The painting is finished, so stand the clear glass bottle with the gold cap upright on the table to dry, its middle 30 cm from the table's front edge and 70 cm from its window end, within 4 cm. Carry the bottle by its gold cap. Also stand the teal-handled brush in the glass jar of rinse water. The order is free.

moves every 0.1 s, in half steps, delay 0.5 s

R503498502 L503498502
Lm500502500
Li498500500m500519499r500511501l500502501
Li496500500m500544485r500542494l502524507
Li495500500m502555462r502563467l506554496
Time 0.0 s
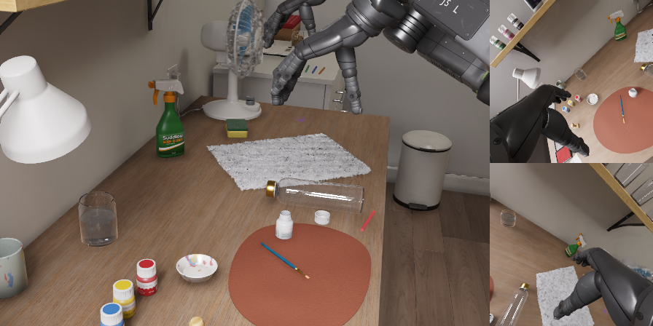C524 R530567565500600500408500538096t515488623i521606624m504606625r487607622l472604602e605560598 L532564453500600500593500462096t515512623i521394624m504394625r487393622l472396602e592542379

Lm502541456r503551448l507561468
L503496499i498500500m502517469l505539455
R503498499 Lm501504487l501511465
Lm500501494l500500486
L503498502i500501500m500500496r500499495l500499493
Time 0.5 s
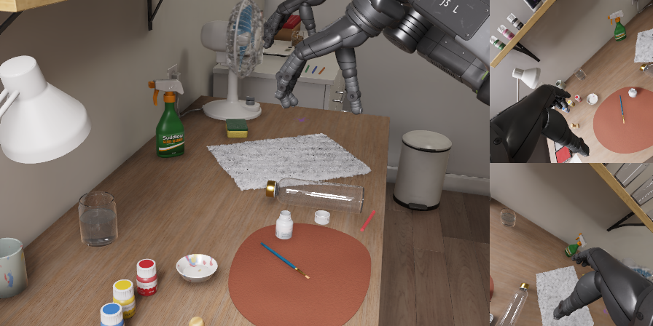C524 R530567565500600500408500538096t515488623i521606624m504606625r487607622l472604602e605560598 L533564453500600500592500462086t515512623i518395624m504428617r487423620l473411608e592542379

L506506499500502500500t500494501i500506501m500500497
L509516494500506500500t500489501i500511501
L515538484502514501500t500488501i500514498
L523564472503524499500t500489499i499514492
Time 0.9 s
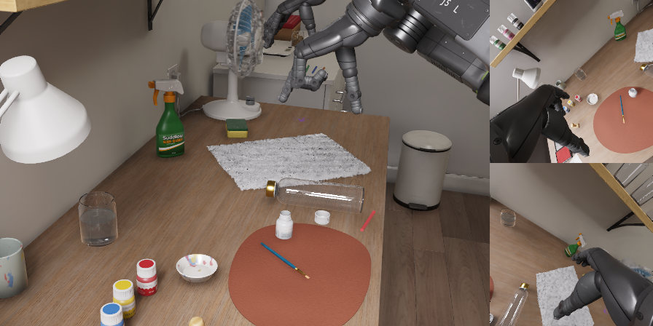C524 R530567565500600500408500538096t515488623i521606624m504606625r487607622l472604602e605560598 L533564453500600500592500462072t515512623i516395624m506456578r490461571l478462564e592542379

L527588465504532498500t500489494i500514485
L528600463504538498500t500488485i501512485
L527602472504542498500t500489484i501510491
L525600480501544498500t500491488i501510497
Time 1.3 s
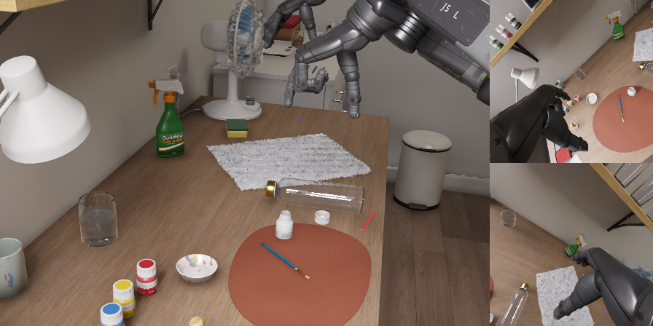C524 R530567565500600500408500538096t515488623i521606624m504606625r487607622l472604602e605560598 L533566452500600500592500460059t515504624i516404625m506456575r490460566l478461559e592544378

L521596490501544498500t501489495i501510500
L515590498501542498500t502490498i501505500e479648522
L512586508502542497500t502489500i501505500e493618522
L507580514501542498500t501493500e503584518
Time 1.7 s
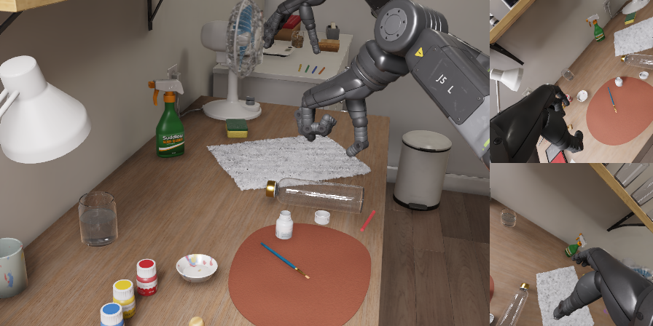C524 R530567564500600500408500538096t515488623i521606624m504606625r487607622l472604602e605560598 L538583446501600503581501442033t516488615i516423609m506456575r490460566l478461559e588566369

L503574521501544498500t499500500i500503499e502558515
L500570531503544499500t500497497i502511495m500500497r500500498l501499498e504534509
L494564539503544499500t500501500i500501500m500500499r500500499l501500500e495512508
R503498502 L493562545503542499500t500498499i500502500e485498509
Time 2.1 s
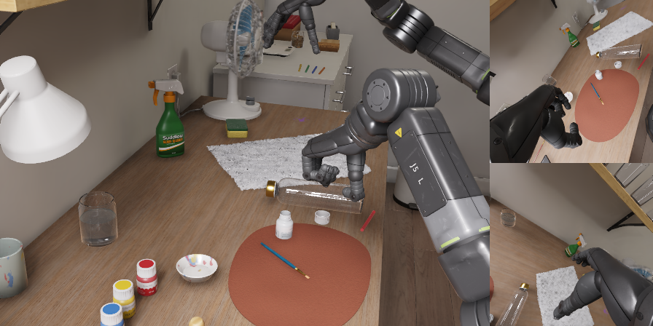C524 R530567565500600500408500538096t515488623i521606624m504606625r487607622l472604602e605560598 L541601444503600504562501421016t517476606i517433608m506456575r490460566l478461559e582600370

L488556552500542500500t500499501i499495502m500500502r500500501e468500517
L485552557500542500500m500500501l500500501
L481548564500542500500
L479546570501542498500
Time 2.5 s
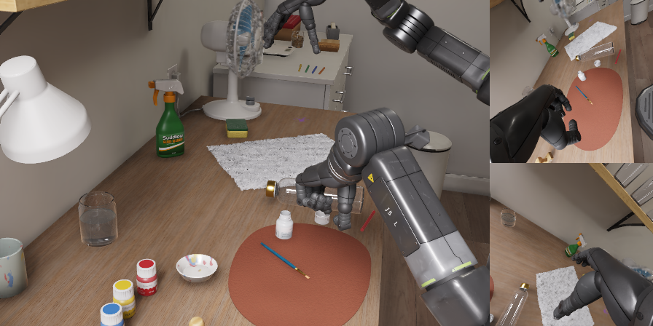C524 R530567565500600500408500538096t515488623i521606624m504606625r487607622l472604602e605560598 L541614448505600504540501408010t517472606i518438607m506456574r490460566l479461559e582612373

L479544574501542498500
L478540576500544500500
L475538577499544502500
L473536575497544501500
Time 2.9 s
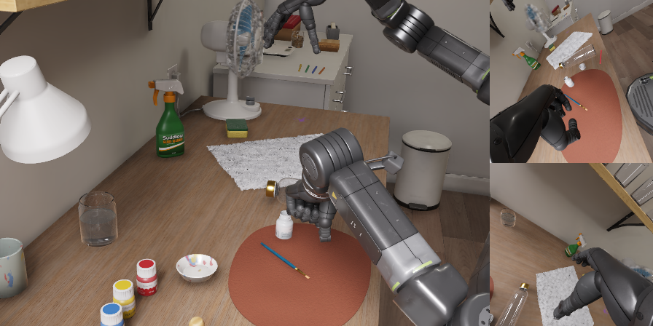C524 R530567565500600500408500538096t515488623i521606624m504606625r487607622l472604602e605560598 L538627458507600502510502400008t517469606i518437607m506456574r490460566l479461559e576613376

L471534572497542501500
L470534569498542499500
L472532563497542498500e457496586
L473532557497542498500e458482580
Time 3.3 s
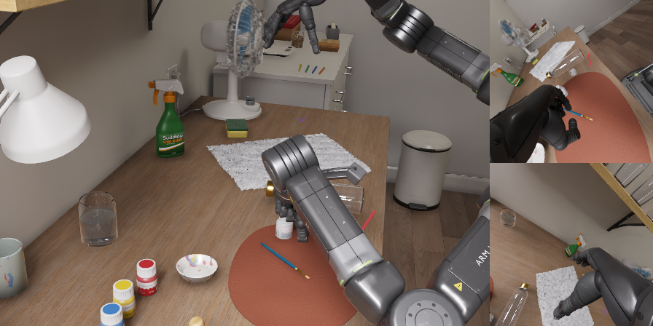C524 R530567565500600500408500538096t515488623i521606624m504606625r487607622l472604602e605560598 L534634470509600501486502401008t517469606i518436607m506456574r490460566l479461560e564622392

L476530544496542500500e462470566
L479530536497542498500e468462558
L484528525498542499500e472462548
L490524515498538499500e477466540
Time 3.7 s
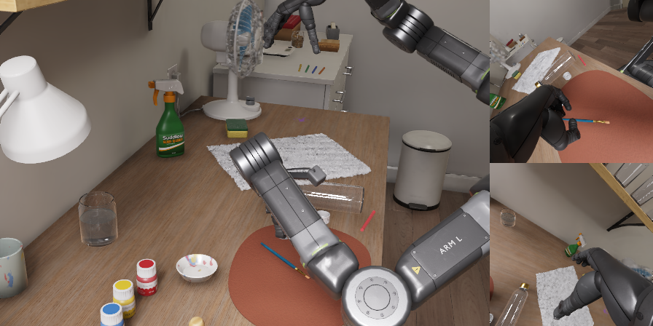C524 R530567565500600500408500538096t515488623i521606624m504606625r487607622l472604602e605560598 L528642485509600496455501411008t517469606i518436607m506456574r490460566l479461560e554627410

L496520507498532499500e483474530
L498512503498522499500e489480521
L502506501500512500500e492488512
hold
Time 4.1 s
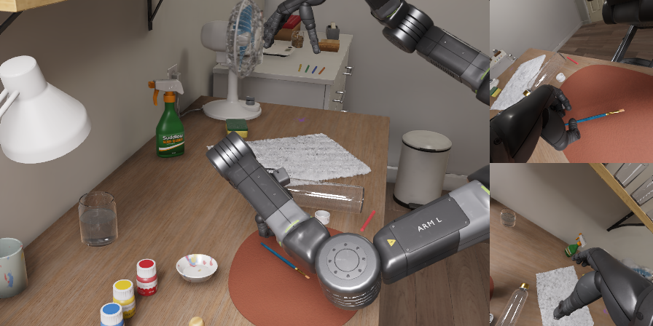C524 R530567565500600500408500538096t515488623i521606624m504606625r487607622l472604602e605560598 L523649493509599491432500426008t517469606i518436607m506456574r490460566l479461560e547622424

L503498499
hold
hold
hold
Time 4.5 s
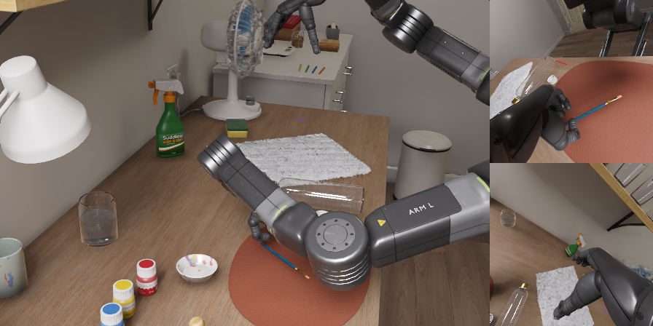C524 R530567565500600500408500538096t515488623i521606624m504606625r487607622l472604602e605560598 L521653494508599488419500441008t517469606i518436607m506456574r490460566l479461560e543616430

hold
L503496499
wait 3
L504504500
L506512502
L506526502
L504536500
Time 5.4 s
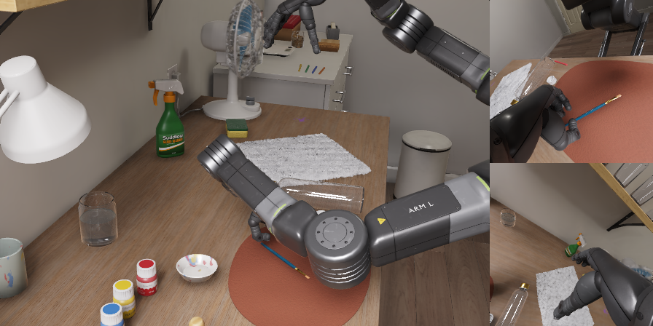C524 R530567565500600500408500538096t515488623i521606624m504606625r487607622l472604602e605560598 L522653494508599489419500441008t517469606i518436607m506456574r490460566l479461560e543616430

L503538499
L503530499
L503522499
L503516499
L502510501
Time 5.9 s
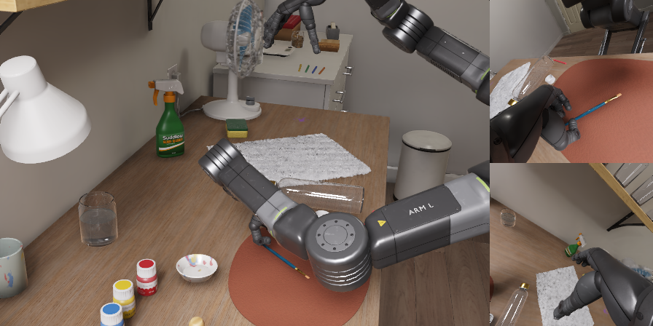C524 R530567565500600500408500538096t515488623i521606624m504606625r487607622l472604602e605560598 L522656495508599489419500441008t517469606i518436607m506456574r490460566l479461560e543617430

L502506501
Lt500501501
Li499500501
L503506499
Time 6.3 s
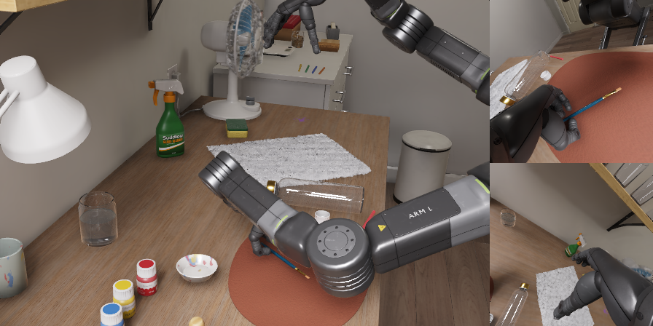C524 R530567565500600500408500538096t515488623i521606624m504606625r487607622l472604602e605560598 L522662495508599489419500441008t517469606i518436607m506456574r490460566l479461560e544620430

hold
Li500500502
Lt500496501i500504501
L501504498
L501504498i500500501
L501504498t500499499i500502499
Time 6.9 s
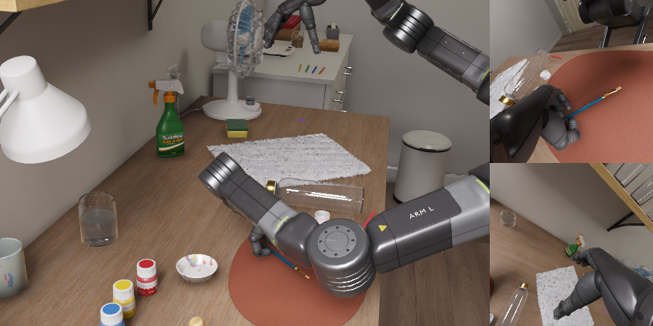C524 R531567565500600500408500538096t515488623i521606624m504606625r487607622l472604602e605560598 L522662495508599489419500441008t518469606i518437607m506456574r490460566l479461560e544620430

Lt500497498i501504498m500500498r500500498l500499498
L503502499t500495497i501507497m500500497r500500497l501500497
Lm500500497l501500497
Lt500496499m500500497r500500497l501500497
Li500502500m500500497r500500497
Lt500498500i500502500m500500497r500500497l500500498
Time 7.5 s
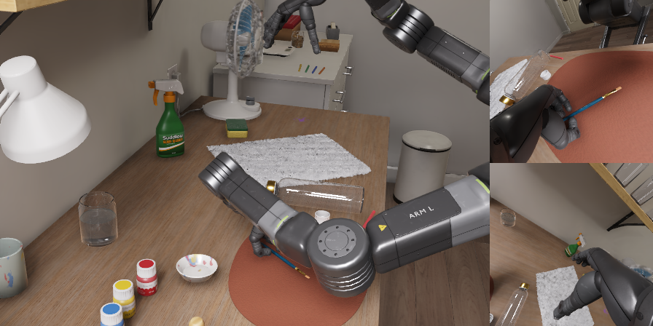C524 R530567565500600500408500538096t515488623i521606624m504606625r487607622l472604602e605560598 L522662495508599489419500441005t518467606i518438608m506457574r490460566l479461560e544620430

Lt500498500i500503500m500500497r500500497l500500498
Lt500497500m500500497l500500498
Li500503499m500500497r500499497l500499498
Lt500496499i500504499m500500497l500499498
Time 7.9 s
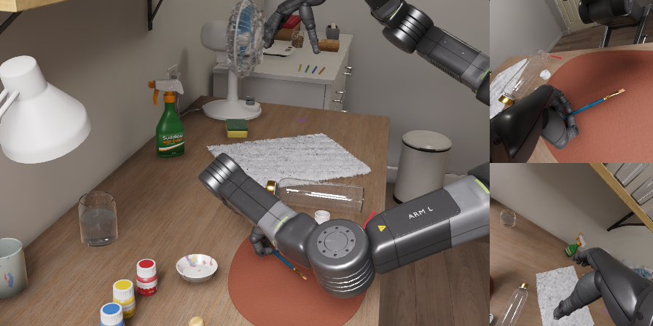C524 R530567565500600500408500538096t515488623i521606624m504606625r487607622l472604602e605560598 L522663495508599489419500441000t518462604i519444605m506457570r490460563l479461556e544620430

Lm500499498
Li501504499m500499498r499499499l500499499
L501498498m500499499r499499499
L501494498i501505498l500499499
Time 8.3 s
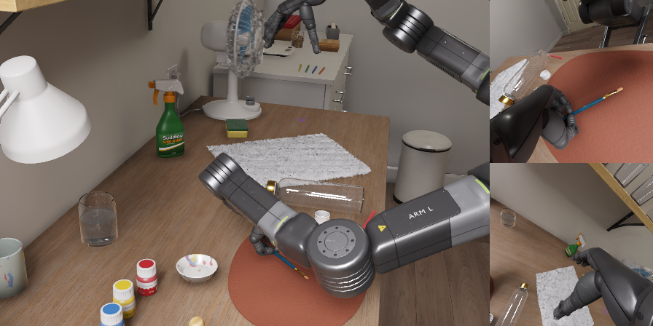C524 R531567565500600500408500538096t515488623i521606624m504606625r487607622l472604602e605560598 L522662495508599489419500441000t518461604i519445606m506456567r491460559l479461554e544620430

L501488498r500499499
L500482500
L498474503502498504500
L492468505504498509500
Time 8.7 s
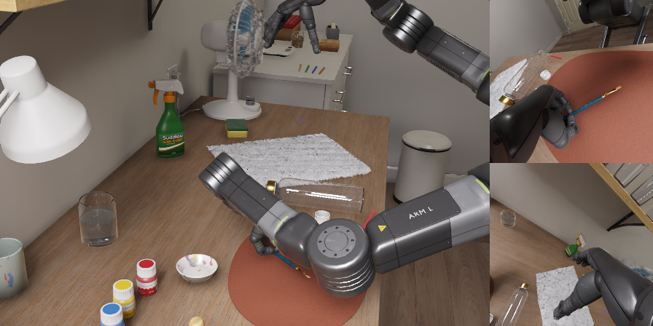C524 R531567565500600500408500538096t515488623i521606624m504606625r487607622l472604602e605560598 L522662495508599489419500441000t518461605i519445607m506456563r490459557l479459552e544620430

L484458506505496518500
L473448509509496527500
L461442513512494534500
L453438515513492539500
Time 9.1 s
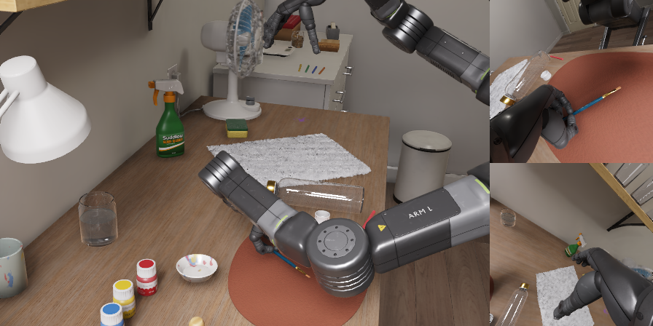C524 R530567565500600500408500538096t515488623i521606624m504606625r487607622l472604602e605560598 L522661494508599489419500441000t518461605i519445607m506455563r490458556l478458551e544619430

L445436515515492540500
L440430516514494542500e491462492
L433428516514494542500
L427424518514494542500
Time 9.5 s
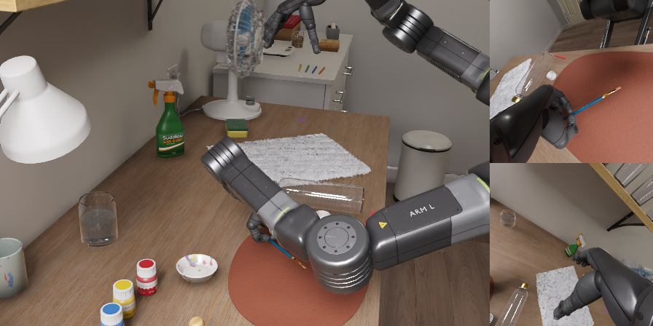C524 R530567565500600500408500538096t515488623i521606624m504606625r487607622l472604602e605560598 L519654496498600492420494440000t518461605i519445607m506455563r490458556l478458551e543617428

L423426517516496541500
L419424519516496541500
L413426521516496541500
L412432520517496540500
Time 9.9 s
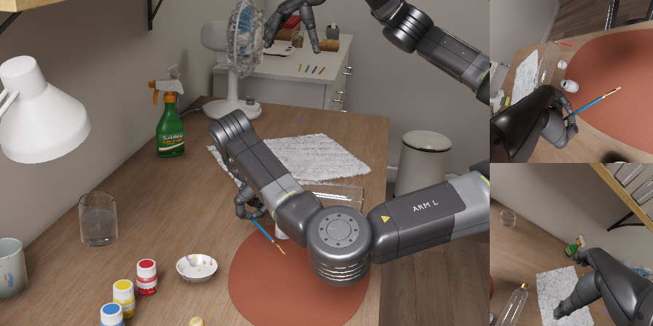C524 R530567565500600500408500538096t515488623i521606624m504606625r487607622l472604602e605560598 L507642499473596500427480435000t518461605i519445607m506455563r490458556l478458551e542611426

L406438521517496540500
L403446521519496541500
L402452523518496542500
L401462525518496542500
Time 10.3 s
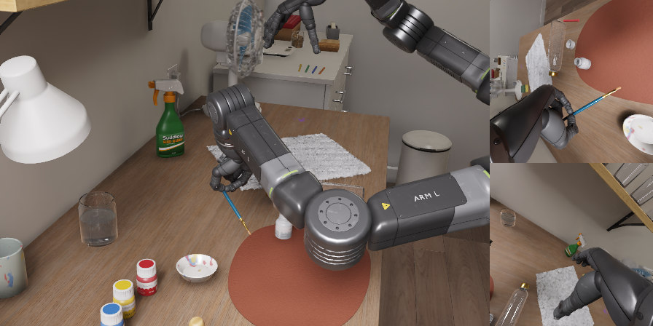C524 R530567565500600500408500538096t515488623i521606624m504606625r487607622l472604602e605560598 L492628502449585507436468430000t518461605i519445607m506455563r490458556l478458551e540604427

L400468526516496541500
L398476525519496541500
L401484525519496541500e497500541
L407492524517494540500
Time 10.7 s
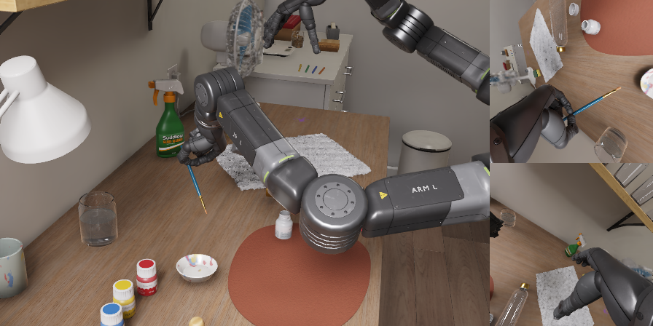C524 R530567565500600500408500538096t515488623i521606624m504606625r487607622l472604602e605560598 L475617506431571513446462425000t518461605i519445607m506455563r490458556l478458551e539600431

L418498521516494539500
L432502518515494536500
L454504513511496528500
L471504508507498519500
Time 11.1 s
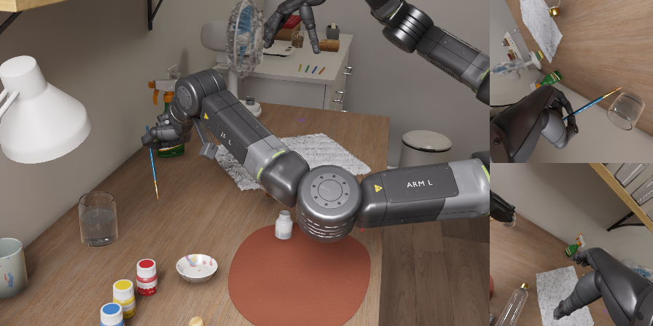C524 R530567565500600500408500538096t515488623i521606624m504606625r487607622l472604602e605560598 L453609511413546519460458419000t518461605i519445607m506455563r490458556l478458551e538600437

L491502504504500509500
hold
hold
hold
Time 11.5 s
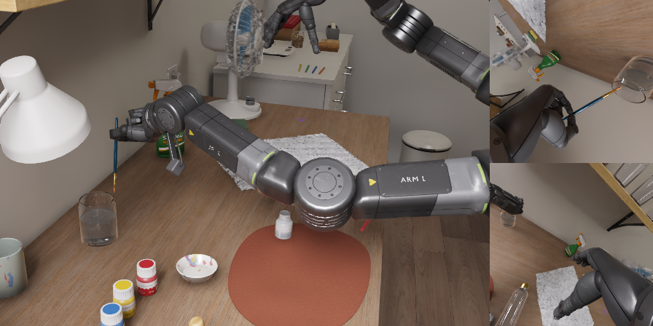C524 R530567565500600500408500538096t515488623i521606624m504606625r487607622l472604602e605560598 L437607515405525519472458414000t518461605i519445607m506455563r490458556l478458551e538600445

hold
hold
hold
hold
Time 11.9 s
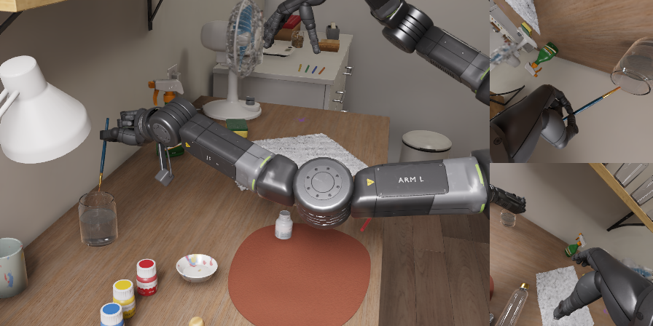C524 R530567565500600500408500538096t515488623i521606624m504606625r487607622l472604602e605560598 L432607516403513519477459412000t518461605i519445607m506455563r490458556l478458551e538602448

hold
L504504498
L502514497
L499532490
L496548488
L497562486
L497566486
L500566486
L500558488
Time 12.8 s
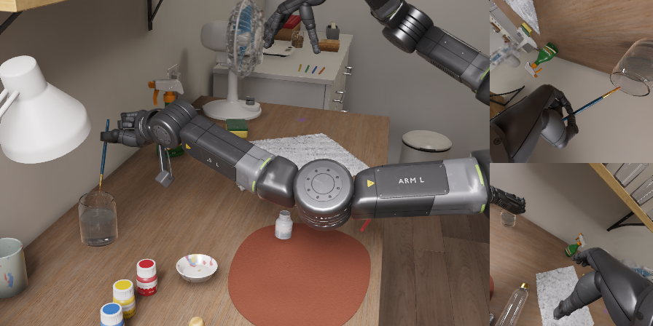C524 R530567565500600500408500538096t515488623i521606624m504606625r487607622l472604602e605560598 L432609516403513519477459412000t518461605i519445607m506455563r490458556l478458551e538602448

L501546491
L502534494
L503524495
L505518496
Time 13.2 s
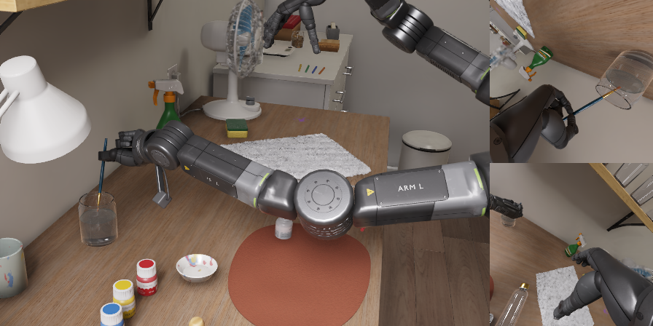C524 R530567565500600500408500538096t515488623i521606624m504606625r487607622l472604602e605560598 L431620514403513519477459412000t518461605i519445607m506455563r490458556l478458551e540607448

L504512498
L504506498
L503500499
hold
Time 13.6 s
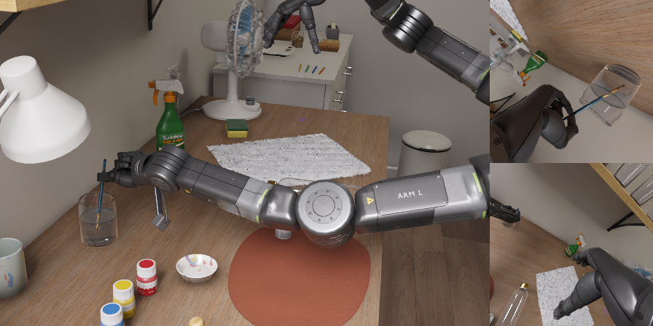C524 R530567565500600500408500538096t515488623i521606624m504606625r487607622l472604602e605560598 L430629512403513519477459412000t518461605i519445607m506455563r490458556l478458551e541612449

hold
hold
hold
hold
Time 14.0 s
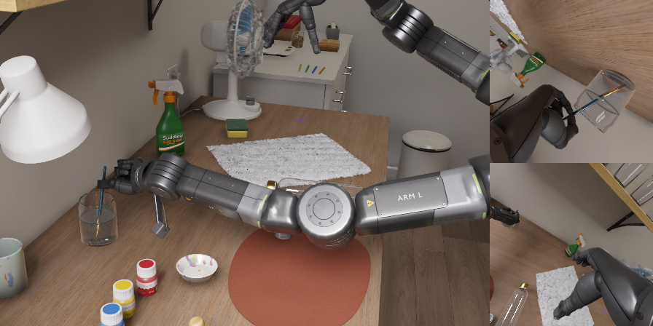C524 R530567565500600500408500538096t515488623i521606624m504606625r487607622l472604602e605560598 L430633511403513519477459412000t518461605i519445607m506455563r490458556l478458551e541613450

hold
L504494498
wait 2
Lt501495498i501505498r500499500
hold
Lt500496498i500504498
